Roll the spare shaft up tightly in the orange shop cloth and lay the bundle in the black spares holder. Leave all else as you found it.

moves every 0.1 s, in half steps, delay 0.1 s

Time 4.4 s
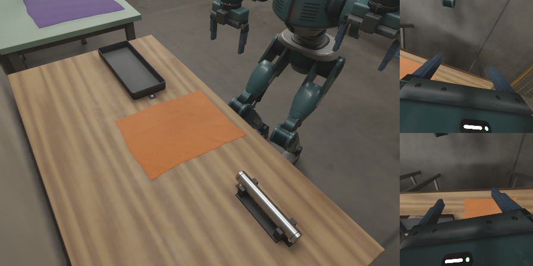C546 R527620465501600500569499428110e506576537 L603597410500600499569500428110e672553439

hold
B503501499
B509504497
B519509493
B529514490
B538517487
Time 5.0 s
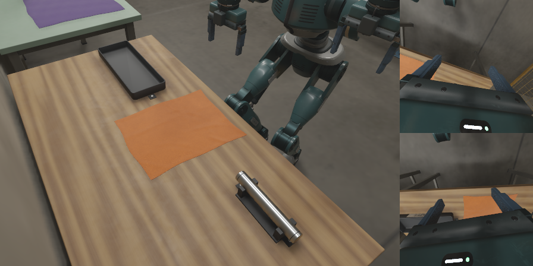C546 R522620459501600500568499427110e503576531 L598596403499600499568500427110e667553431

B545520484
B551523481
B557526479
B560527479
B562528478
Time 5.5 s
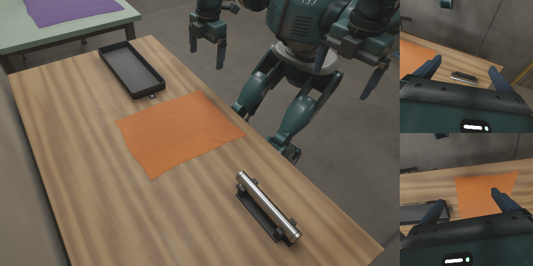C546 R507620440501600500564499423110e494576516 L579597379500600499563500422110e652553406

B563528478
B562528478
B560527478
B556525480
B550522482
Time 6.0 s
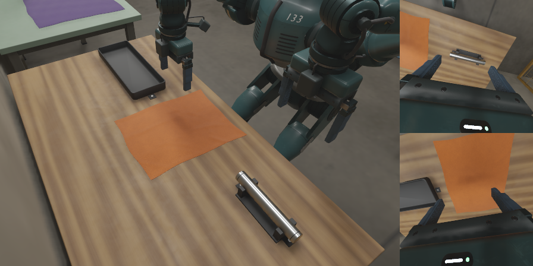C546 R485620416501600500557499418110e478576492 L551597350500600499557500418110e627553371

B543519484
B535516487
B527513491
B518509494
B508504497
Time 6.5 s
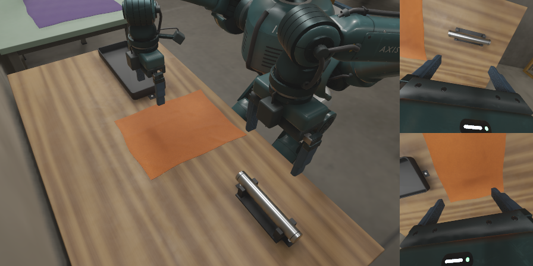C546 R470621402501600500553499415110e465576477 L533597332500600499552500415110e607553346

hold
hold
hold
hold
hold
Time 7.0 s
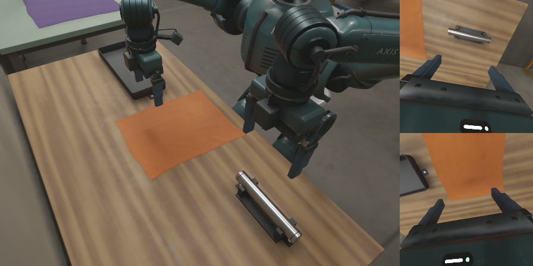C546 R470620402501600500553499415110e465576477 L533597332500600499552500415110e606553346

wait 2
L503500497
L510498494
L521498487499502501500
L528498480e527504503
L535498477499502501500e532504506
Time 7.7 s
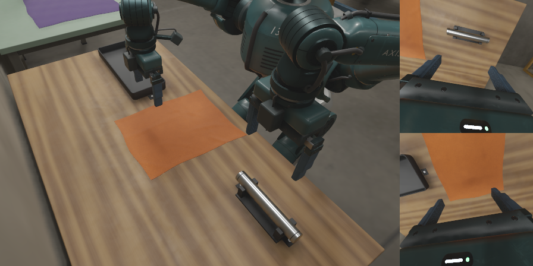C546 R470620402501600500553499415110e465576477 L535596331499600499552499414110e608554346

L544500474499504501500e538510504
L553502472499506501500e545518503
L557506471500506503500e548522503
L560510471501508501500e551526503
L561516472503510503500e551532500
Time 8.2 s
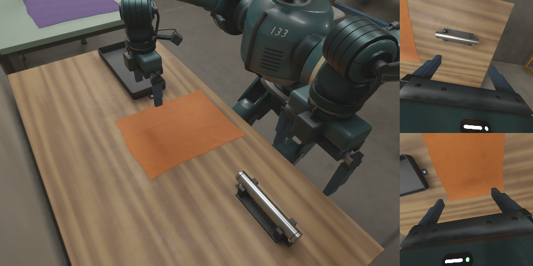C546 R470621402501600500553499415110e465576477 L548597324497600498549500413110e619558347

L561524478503514503500e551540500
L558530481503516503500e550546499
L553536485505520503500e544552495
L544542490508524503500e537556494
L534548496508528503500e530560492
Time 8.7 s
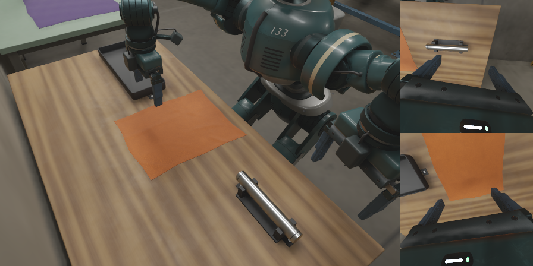C546 R470620402501600500553499415110e465576477 L563603318493600502536504407110e633570347

L523550501507532505500
L512550505505536506500e516564488
L501550510504540504500e504566483
L489548515504542504500e493562480
L481544517504544504500e483558478
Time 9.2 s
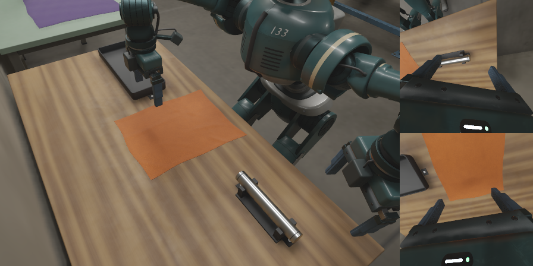C546 R470620402501600500553499415110e465576477 L568618319490599511501511401110e637590342

L472538520501548504500e476552476
L466532522498548504500e470544476
L462524523497548503500e463536477
L461518522494548503500e460532476
Re500500500 L459512523493546501500e459522478
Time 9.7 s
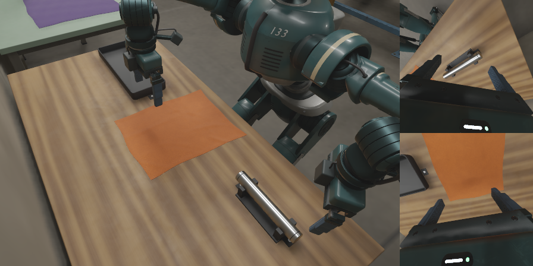C546 R470620402501600500553499415110e465576477 L561626324493599514463511408110e631600337

L461506522492544500500e457516479
L461500522490544501500e457508479
L465500518489540499500e461502484
L471498515489534499500e467498487
Re501500501 L475496514490530498500e469496490
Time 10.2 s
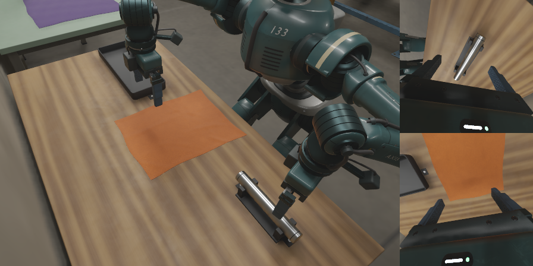C546 R470620402501600500553499415110e465575477 L551628329497600508429504429110e620603332

L478494511493524498500e475494490
L483494508493520498500e478496493
L487494506494516500500e485496495
L491496505497512500500e490498495
L497498503497506500500e495498497
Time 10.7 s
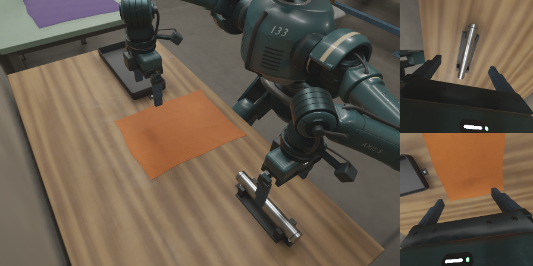C546 R470620402501600500553499415110e465575477 L545626332500600501416500446110e614602330

Le499500499
L500500500
hold
hold
R506504522500516500460 L497522505500498500460
R512506543500532500460 L494544511500496500460
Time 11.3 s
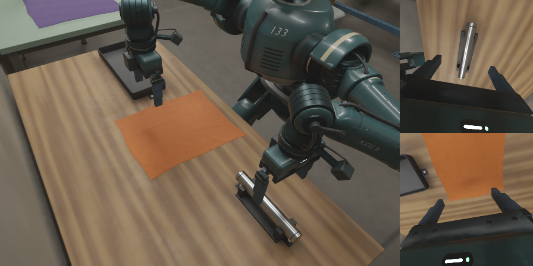C546 R470620402501600500553499415110e465575477 L545626332500600500414500449110e613602330

R514506552500538500460 L492552512500496500460
R513506550500538500460 L494550511500498500461
R513508550500540500460 L494550508500498500500
R514508552500540500460 L495550507501496501500
R514506552500538500461 L497546505
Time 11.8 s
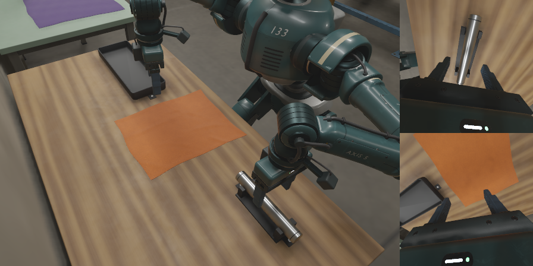C546 R473622414500600500522499403073e462574489 L543639335500600500416500446068e615605331

R514506552500538500500 L498538504500498500500
R514506552501538499500 L499530501
R513508550501538499500 L500526500500500500496
R514506549500538500500 L501520499
R514506549500538500500 L500516500500500500460
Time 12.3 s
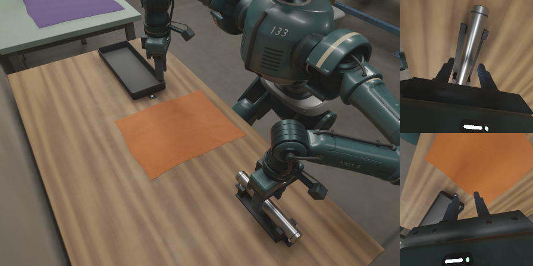C546 R476624428500600500487500401034e461574502 L542649336500600500417500445052e616606331

R514506552500540500500e507494550 L500508500500500500460
R514508552500540500500e510494550 L500504500500500500460
R514506552500538500500e510498550 L500502500500500500466
R513506550501538499500e509502549
R513508550501538499500e509504549
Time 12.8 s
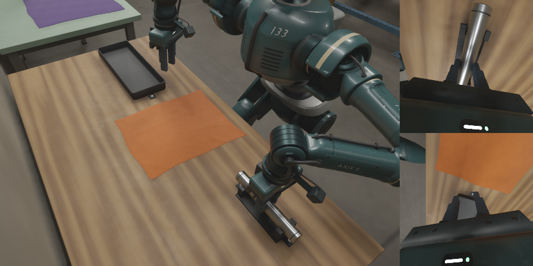C546 R480626442500600499452499412034e463573516 L543651336500600500416500445030e617607331

R513508547500538500500e510504547
R512506543500538500500e512504543
R509504537501538499500
R510504532501538499500
R507504526500536500500
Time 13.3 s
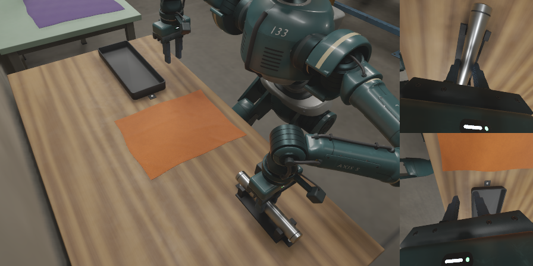C546 R483627454500600500425500434034e465574528 L543651336500600500416500445030e617607331

R503502516500522500500
R501500504500508500500
hold
hold
L499476501
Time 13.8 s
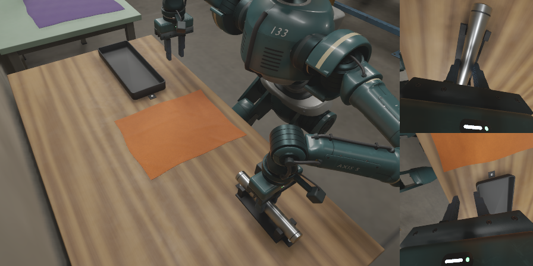C546 R484628458500600500414500449034e466575531 L543651336500600500416500445030e617607331

L495450507
L483430529e472484490
L470426559e446488487
L460450581e429496486
L455482594500502500500e420504488
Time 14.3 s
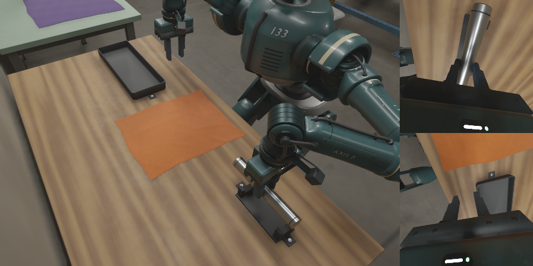C546 R484628457500600500414500448034e466575531 L539640342500600500417500445030e610605329

Re500500500 L452498599e413508492
L450500601500502500500e404496497
L452500599e404486503
L452498599501504501500e402476510
L452498599e400478517
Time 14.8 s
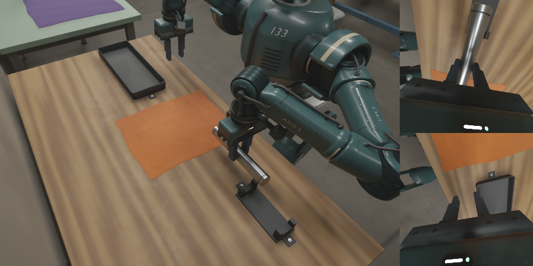C546 R484628457500600500414500448034e466575531 L526640367501600500416501445030e587605328

L452500599500502500500e395484527
L452500599e393486536
L452500599e395490545
Re500504500 L452498599501502501500e399494552
L450500598e406494560
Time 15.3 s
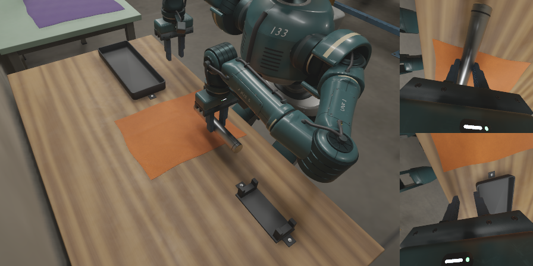C546 R484628458500600500414500448034e466575531 L513641393501600500415501447030e559601336

L455514594e414502563
L460528584499502501500e427512560
L474544555e455524543
L486550526e482528519
L495530507e499518501
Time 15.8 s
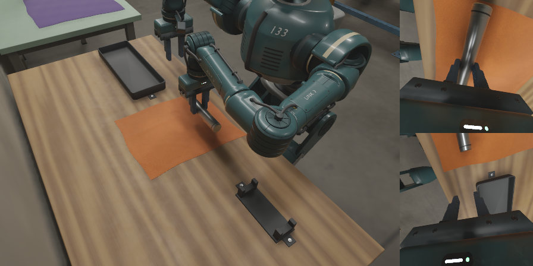C546 R484628458500600500414500448034e466575531 L502648416500600500415500448030e538604351

L500506500e501504499
Le501498499
hold
L499496499
L496504498
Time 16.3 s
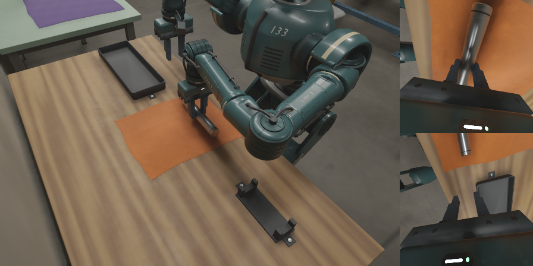C546 R484628458500600500414500448034e466575531 L502653416500600500415500448030e538606351

L495514497
L496514498
L499510499
L500504500
hold
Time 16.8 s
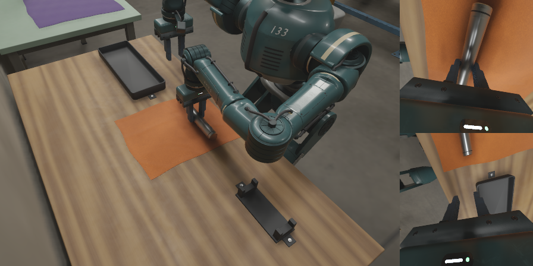C546 R484628458500600500414500448034e466575531 L501656416500600500415500448030e538608351

hold
L503508500500500500516
hold
L501504499
R504504499 L503488497e499486501
R529522485 L514456485e512468484
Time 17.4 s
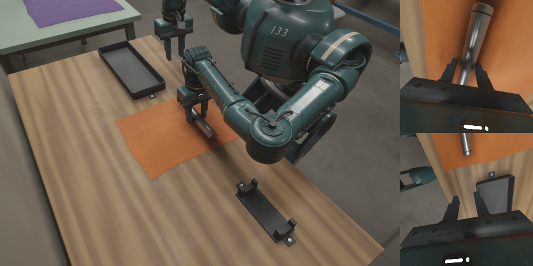C546 R484628458500600500414500448034e466575531 L501657416499600501414500448046e538609351

R558544469 L533428471
R573554462e484482425 L564440467
R574556463 L592470471500500497488
R567562467 L606494475
R555570472 L603510478
